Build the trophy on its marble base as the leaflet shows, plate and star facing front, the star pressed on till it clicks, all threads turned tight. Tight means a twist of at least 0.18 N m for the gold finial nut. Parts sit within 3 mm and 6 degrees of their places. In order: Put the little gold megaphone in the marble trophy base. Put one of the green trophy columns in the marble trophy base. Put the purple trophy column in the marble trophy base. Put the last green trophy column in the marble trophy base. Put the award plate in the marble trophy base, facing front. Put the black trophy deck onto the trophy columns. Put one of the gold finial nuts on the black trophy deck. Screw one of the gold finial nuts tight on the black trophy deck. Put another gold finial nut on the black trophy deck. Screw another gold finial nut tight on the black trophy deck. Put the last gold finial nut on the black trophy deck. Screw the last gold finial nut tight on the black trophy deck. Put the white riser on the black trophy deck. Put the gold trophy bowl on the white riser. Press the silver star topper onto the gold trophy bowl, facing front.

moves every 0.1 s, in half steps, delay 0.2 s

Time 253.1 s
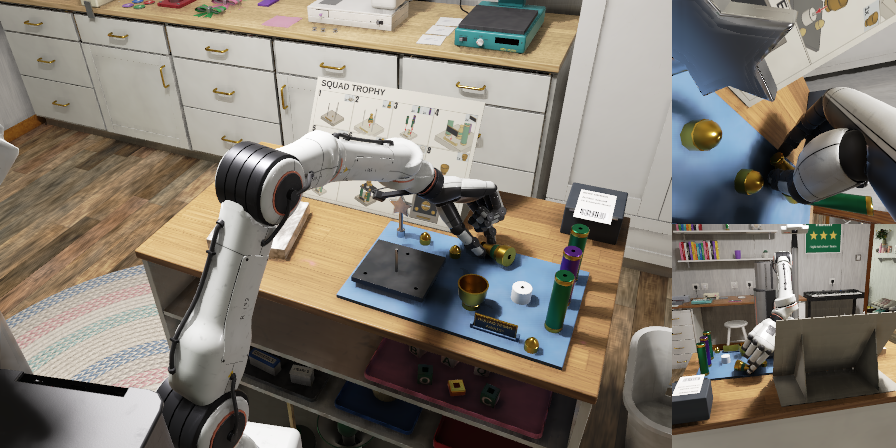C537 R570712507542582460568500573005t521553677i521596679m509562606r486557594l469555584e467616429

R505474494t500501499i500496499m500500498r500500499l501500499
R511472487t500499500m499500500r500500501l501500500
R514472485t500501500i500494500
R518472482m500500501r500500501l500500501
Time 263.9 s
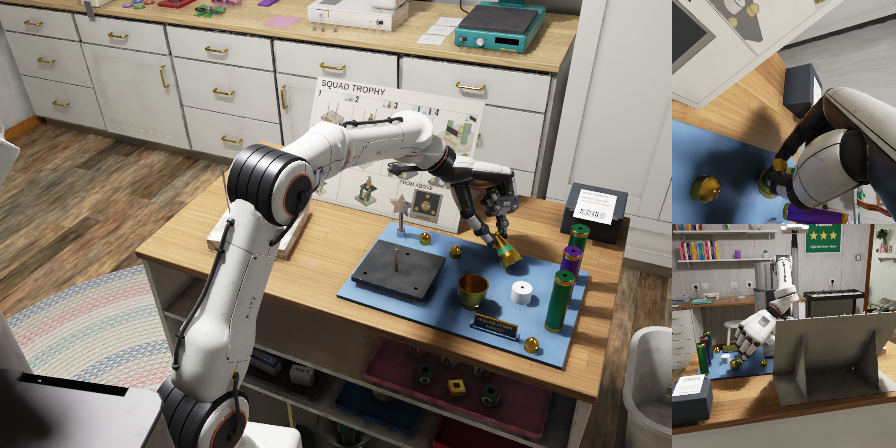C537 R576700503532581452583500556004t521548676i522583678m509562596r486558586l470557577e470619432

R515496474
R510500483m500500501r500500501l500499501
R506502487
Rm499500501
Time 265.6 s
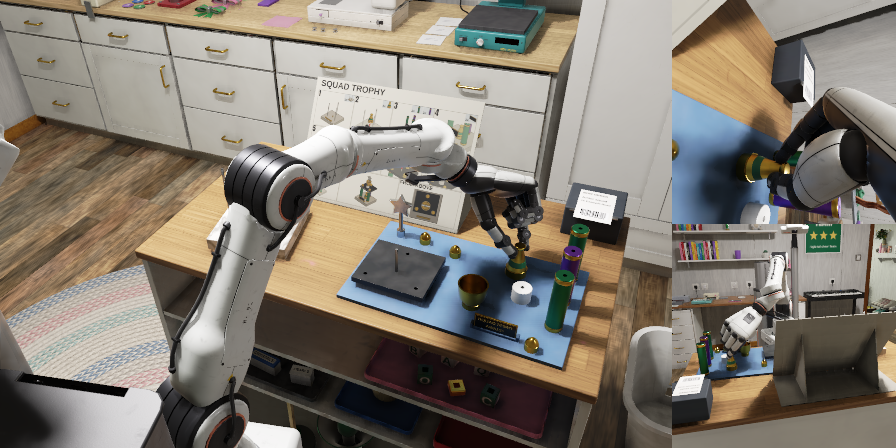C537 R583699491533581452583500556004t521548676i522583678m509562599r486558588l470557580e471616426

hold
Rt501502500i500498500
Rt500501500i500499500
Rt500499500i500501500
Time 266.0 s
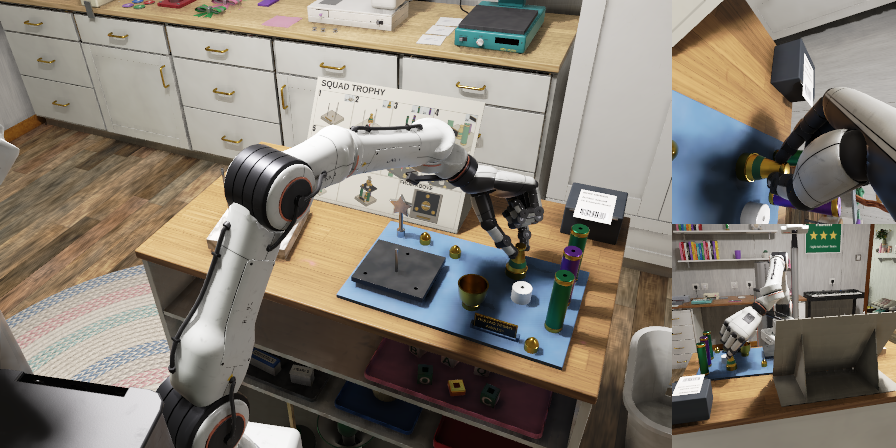C537 R583699491532581452583500555004t521547676i522583678m509562599r486558588l470557580e471616426

Rt500499500
Rt500498500i500502500
Rt500498500i499503500
Rt500496500i499504500
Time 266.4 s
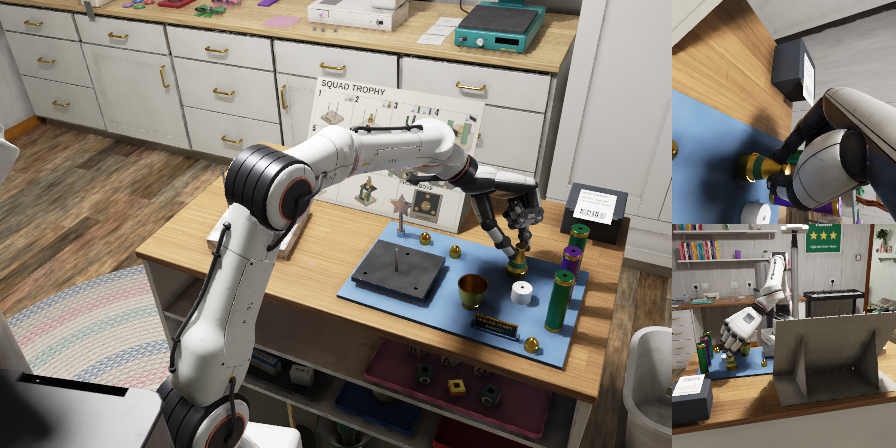C537 R583700491532581452583500555007t520546677i522584678m509563599r486558588l470557580e471616426

hold
Rt501499500i500504500m500500502r500500502l500500501
Rt501501500m500500503r500500503l500500502
Rm499499504l500500502
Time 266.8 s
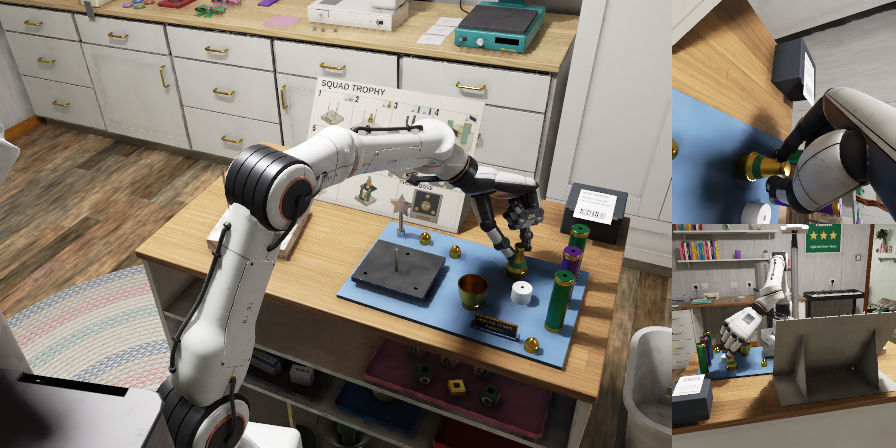C537 R583700491532581452583500555012t520542677i522588678m509563600r486558589l470557580e471616426

R501502498m499500503r500500503l500500502
R504502495m499500503l500500502
Rm500500502r500499502
Rl501499501
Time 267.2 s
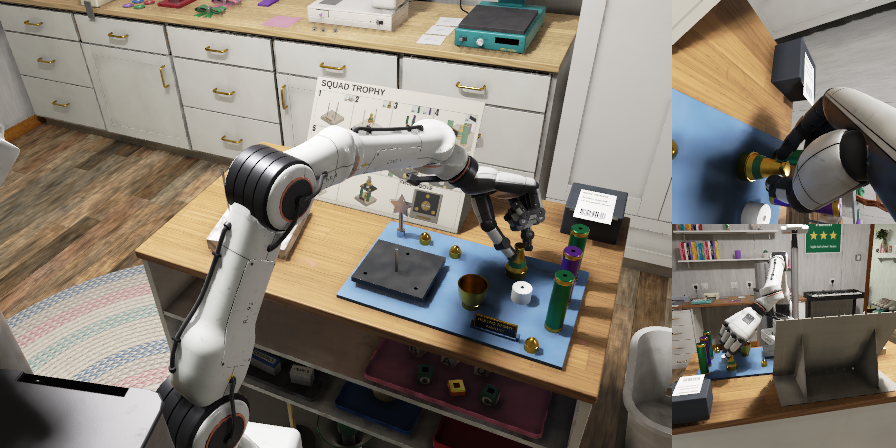C537 R583700490532581452583500555012t521543677i522590678m509562604r486558592l469556583e471616426

Rl501499501
hold
Rt500503500i500496500
R496500500t500505500i500494500
R495500502i500494500
Rt500505500i500493500
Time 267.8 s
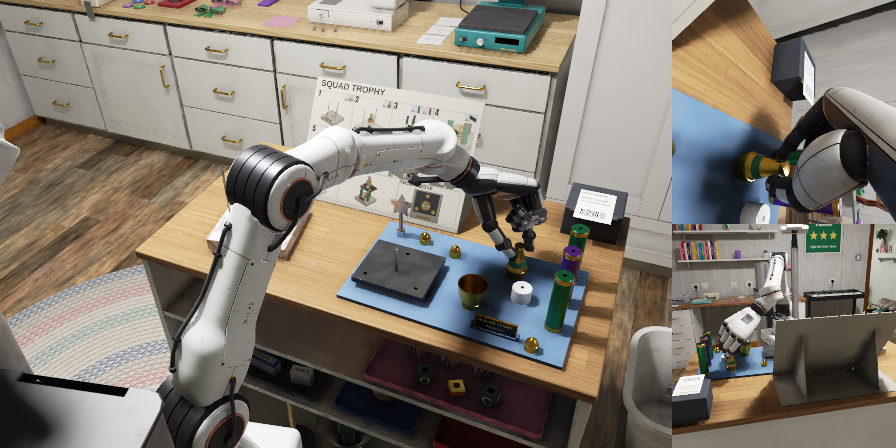C537 R584700490532581452583500555009t521545677i522588679m509562605r486557594l470555584e471616426

R497500501t500503499i500496499
Rt501509497i502490496m500500497r500501497l500500498
Rt502515495i503485494m500499495r500500496l501500496
Rt502517494i503484494m500500495r500500496l501501496
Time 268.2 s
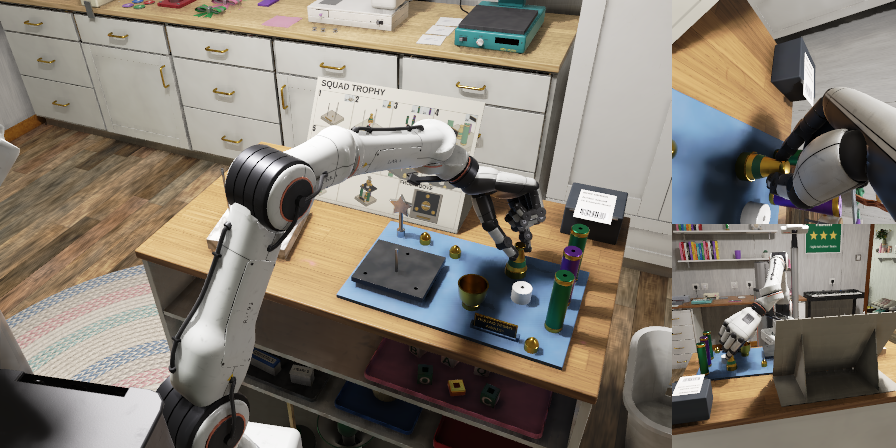C537 R583700491532581452583500555005t521547677i522584679m509562605r486557594l470555584e471616426

Rt502517495m500500495r500500496l501501496
R498496499t502517495i502484495m500500496r500500496l501501496
R498482499m500500496r500500496
R494462499500498500500t502518494i502483494m500500496r500501496l500501497
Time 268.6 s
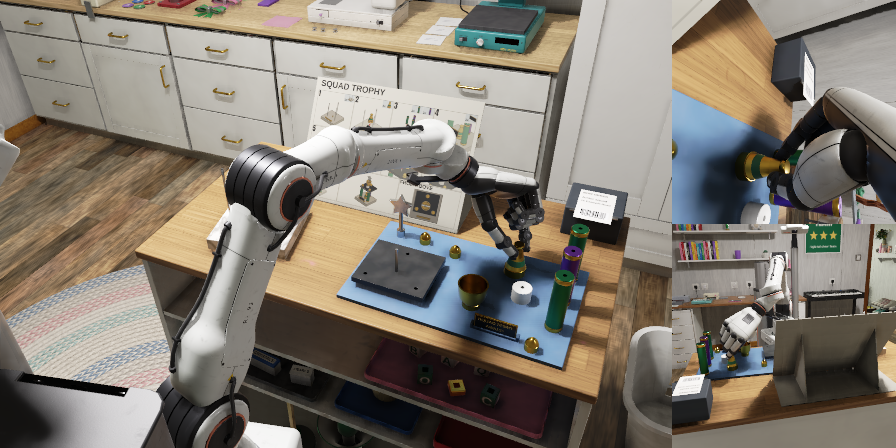C537 R583700491532581452583500555003t521548676i523583678m509562599r486557588l470556579e471616426

R480438504500496500500i503483494m500500496r499501496l500501497
R463422511501492498500m500500496r499501496l500501497
R442422519501490498500m500500496r499501497l500501497
R424432523500488500500m500501496r500502497
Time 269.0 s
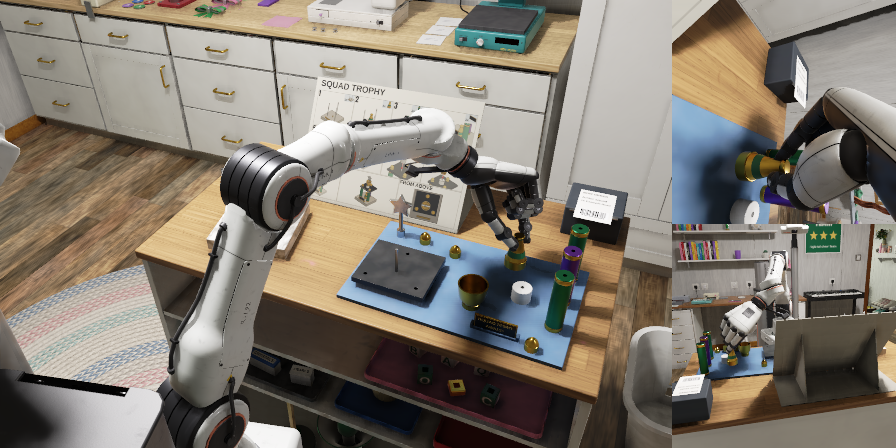C537 R581690492533581452582500557003t521548676i523583678m509562594r486558583l470558575e467613422

R412446526499486502500
R406454530499486502500
R401462530499484502500m500501499r499502499l500501499
R400468532499484502500
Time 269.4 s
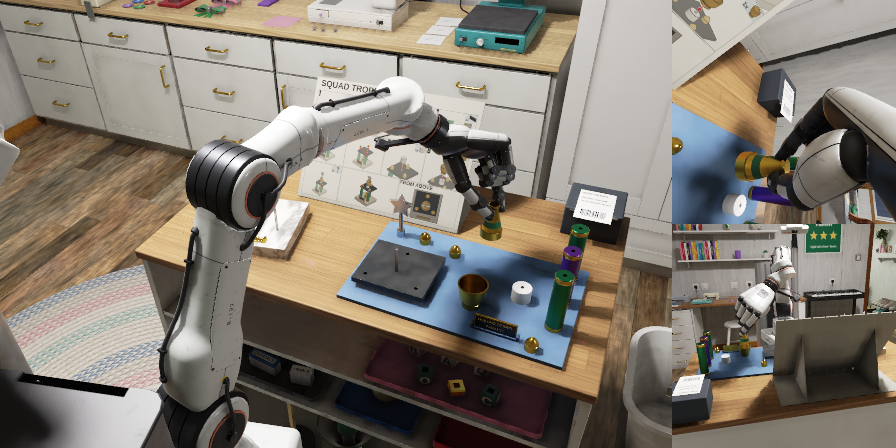C537 R564675497539581457576499565004t521548676i523583678m509563590r486559580l469559573e456607415

R400472532499484502500
R398474531501482503500
R398472531501482503500
R398472533499482502500
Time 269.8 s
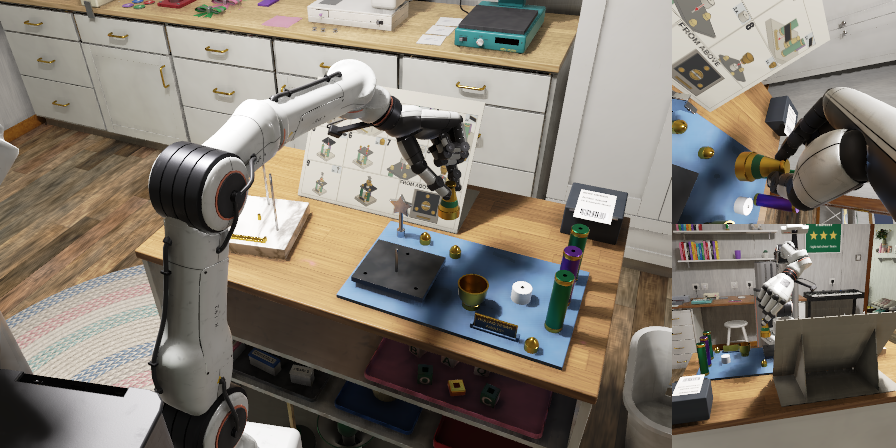C537 R543668505545581462566498575004t521548676i523583678m509564589r485561579l469560572e448604408

R398472533499480502500
R398472533501480503500
R398472531501480503500
R400474532501480503500
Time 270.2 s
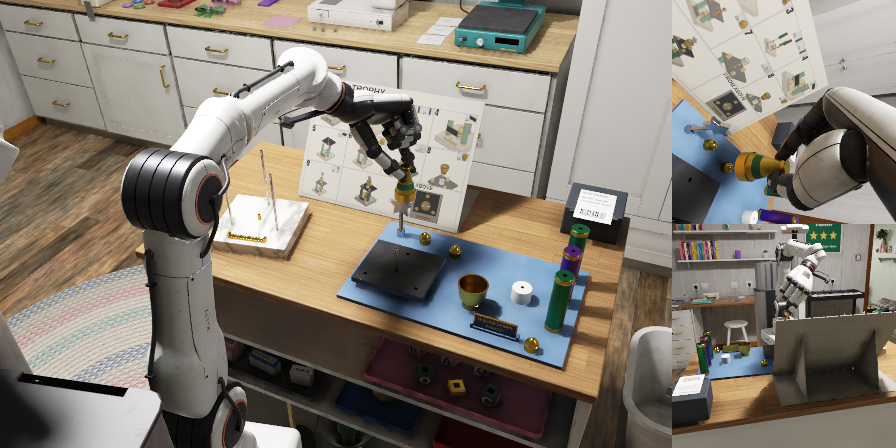C537 R521661513550581469554498584004t521548676i523583678m509564589r485561579l469560572e443603403

R400474532499480502500
R400472532499480502500
R400472532501480503500
R402472533501480503500
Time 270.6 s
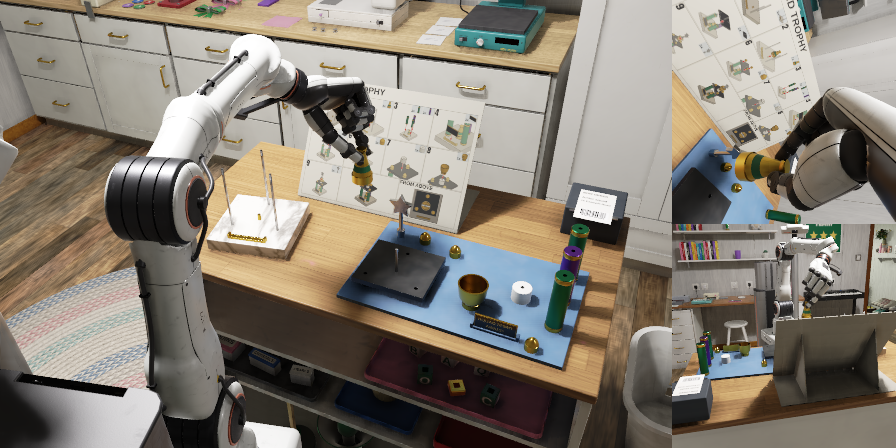C537 R500654520554581478541498591004t521548676i523583678m509564589r485561579l469560572e440602400

R402472533501480503500
R400474532499480502500
R399482534499482502500
R399494534501482503500
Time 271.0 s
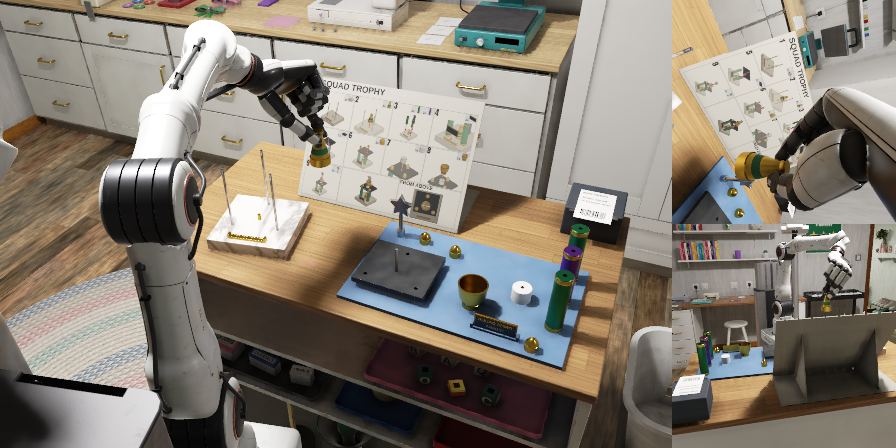C537 R478647528557581487526497596004t521548676i523583678m509564589r485561579l469560572e439602400

R405518532501482503500
R410542530501482503500
R426572524499482502500
R445592518499482502500
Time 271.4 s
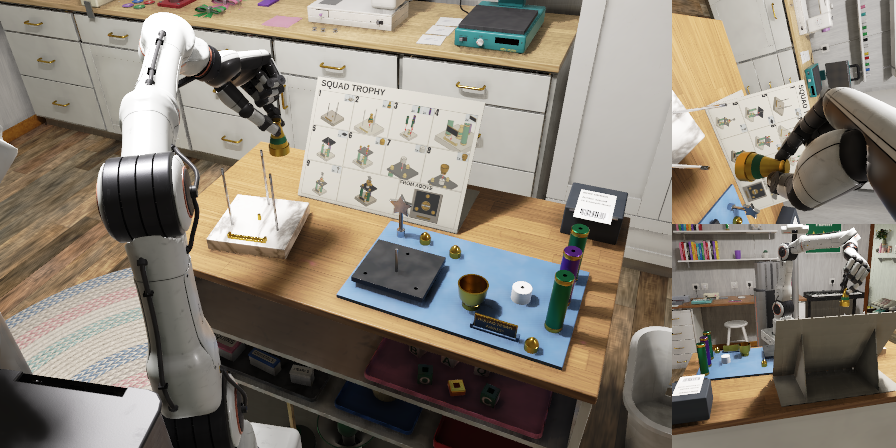C537 R457648535558581495513497599004t521548676i523583678m509564589r485561579l469560572e436603404

R463606513501484503500
R476610508501486503500
R485610504501486503500
R491604500501488503500
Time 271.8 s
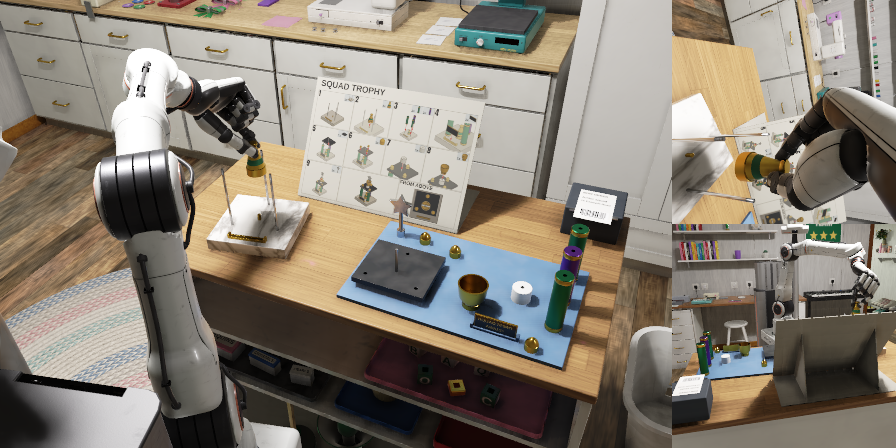C537 R446667539558581501501498600004t521548676i523583678m509564589r485561579l469560572e435603405

R496584498501492503500
R499560497
R501530498
hold
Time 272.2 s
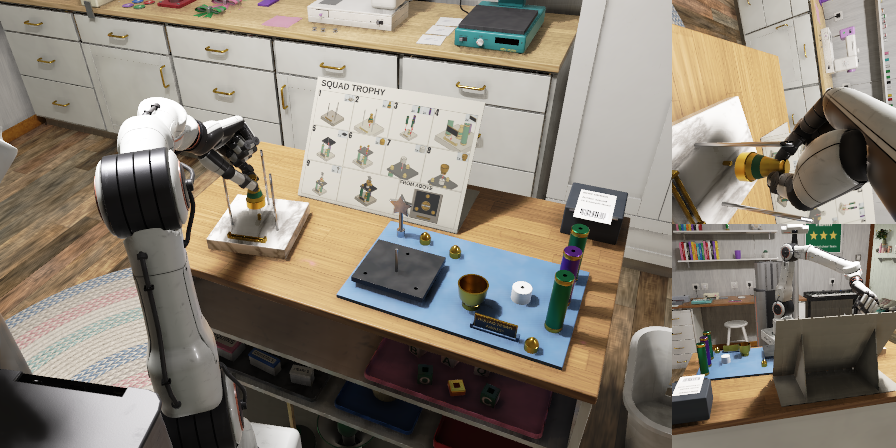C537 R444686540558581505494498600004t521548676i523583678m509564589r485561579l469560572e435603407

R500502500
hold
hold
hold
R503502499
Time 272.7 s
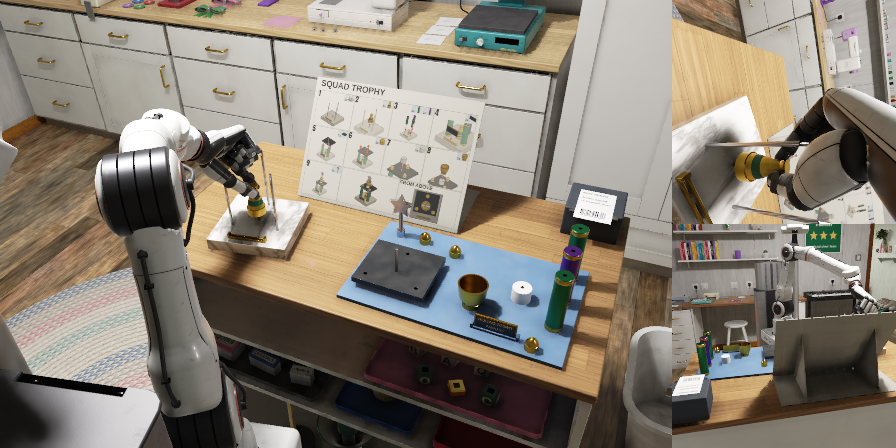C537 R444688540557582506494498600004t521548676i523583678m509564589r485561579l469560572e435604407

R504504502t503518495
hold
hold
R501500498
hold
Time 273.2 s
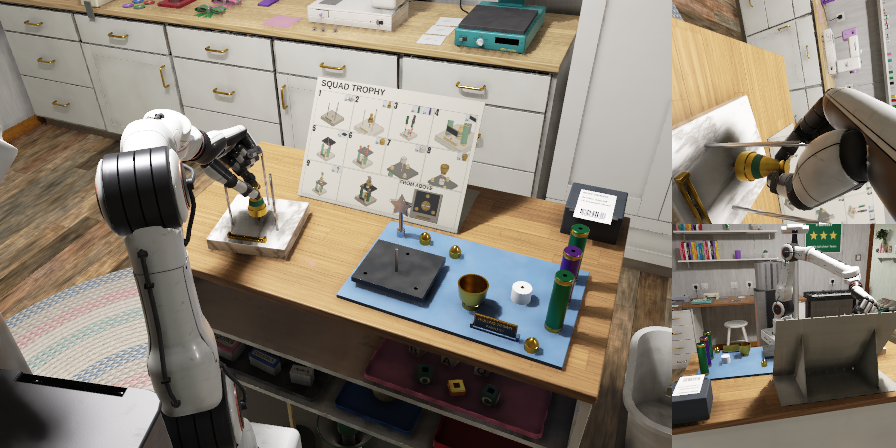C537 R444689540557582506494498600004t522548676i523583678m509564589r485561579l469560572e435604407

R503502499502500501500
R504504502
R504506502502500501500
R502510501
R501512498
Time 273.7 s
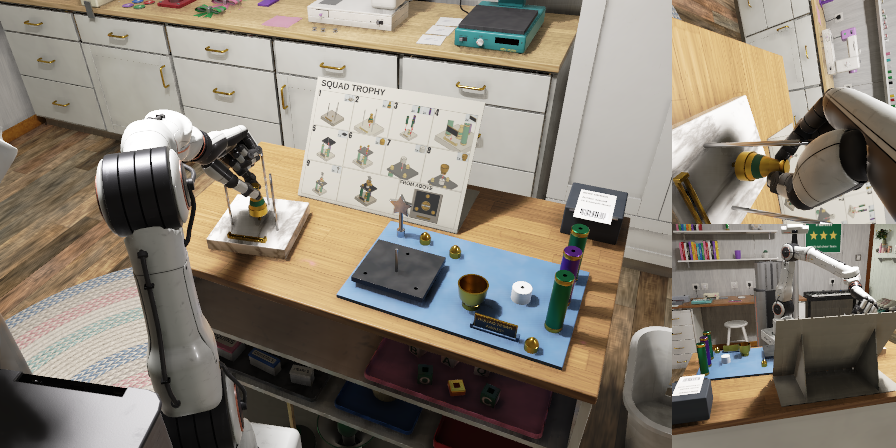C537 R445689541557582506494497600004t522548676i523583678m509564589r485561579l469560572e435604407

R501512498
R501512498
R500514500
R500512500
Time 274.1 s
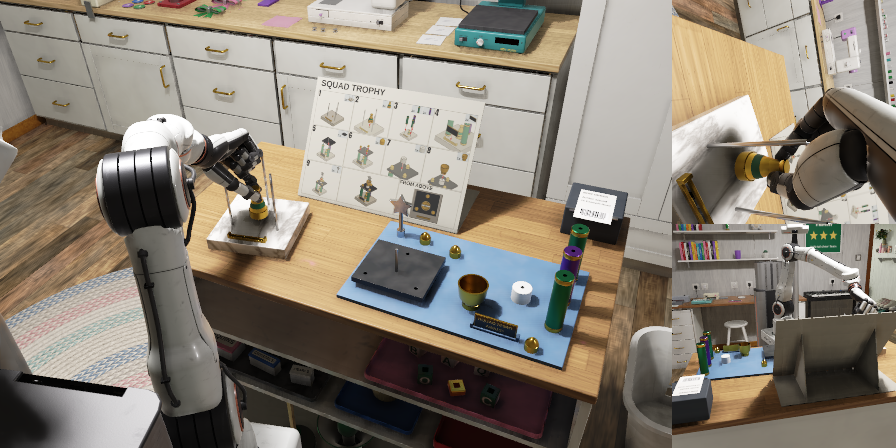C537 R445691540557582506494496600004t522548676i523583678m509564589r485561579l469560572e435604408

hold
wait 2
R501504498
R501506498
R500510500
